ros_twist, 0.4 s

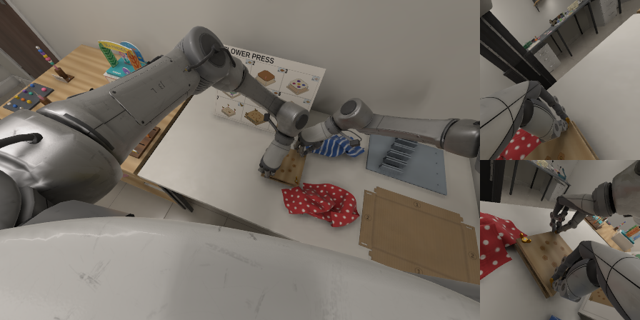R 561 -166 53, 0 -1 -100, -26 97 -1, 0, tips 18 46 132, 25 57 135, 5 57 135, -11 45 61. L 455 -25 54, 1 0 -100, 95 -32 1, 0, tips 18 -46 133, 25 -58 135, 2 -52 133, -11 -45 61. Base. Camera 120 11 734, 46 9 -88, 19 -98 0

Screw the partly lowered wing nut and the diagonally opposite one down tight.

right_twist: {linear: {x: 0.002, y: 0.000, z: 0.007}, angular: {x: 0.01, y: -0.02, z: -0.66}}
right_gripper: {position: 0.000}
right_thumb: {thumb_x: -0.005, thumb_y: -0.064, thumb_z: 0.030}
right_index: {index_x: 0.008, index_y: 0.038, index_z: 0.016}
right_middle: {middle_x: -0.002, middle_y: 0.032, middle_z: 0.018}
right_ring: {ring_x: 0.000, ring_y: -0.001, ring_z: 0.000}
left_twist: {linear: {x: -0.001, y: -0.001, z: 0.005}, angular: {x: 0.01, y: 0.03, z: -0.68}}
left_gripper: {position: 0.000}
left_thumb: {thumb_x: -0.005, thumb_y: 0.063, thumb_z: 0.028}
left_index: {index_x: 0.008, index_y: -0.039, index_z: 0.016}
left_middle: {middle_x: -0.008, middle_y: -0.025, middle_z: 0.016}
left_ring: {ring_x: 0.000, ring_y: 0.000, ring_z: 0.000}
cmd_vel: {linear: {x: 0.000, y: 0.000}, angular: {z: 0.000}}
